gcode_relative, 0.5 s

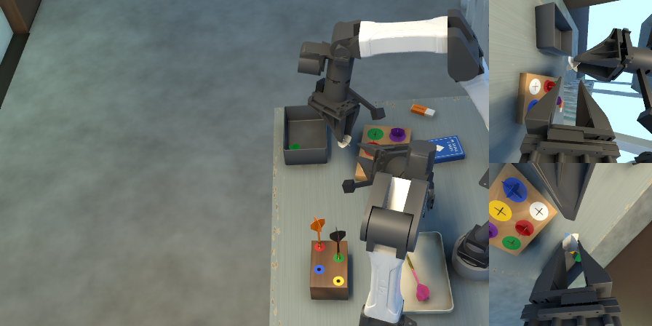R 380 -62 137, 3 27 -96, 9 96 27, 25. L 320 -39 135, 84 -46 -29, 10 -40 91, 32. Camera -246 841 1323, 49 -45 -75, -77 -62 -13

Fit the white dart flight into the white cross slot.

T1 G91 G1 X0.0 Y0.0 Z0.0 A0.0 B0.0 C0.0 S23.5
T2 G91 G1 X31.4 Y-7.9 Z-5.5 A-1.1 B3.6 C-7.1 S32.0
